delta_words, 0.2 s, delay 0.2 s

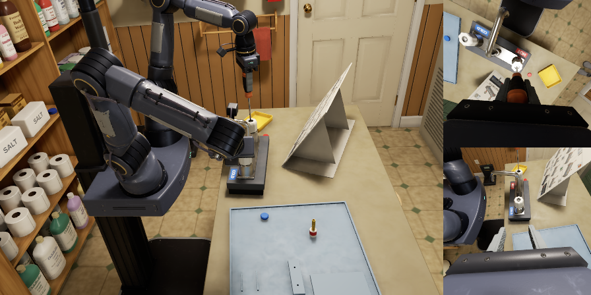R -19 583 811, 6 71 70, 100 0 -9, 48. L 39 568 1201, 0 100 0, -24 1 97, 29. Base. Camera 867, -6 57 82, 100 10 0

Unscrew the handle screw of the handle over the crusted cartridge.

R right 0 L right 1 up 1 away 1 cw 56 close 29 B500500500
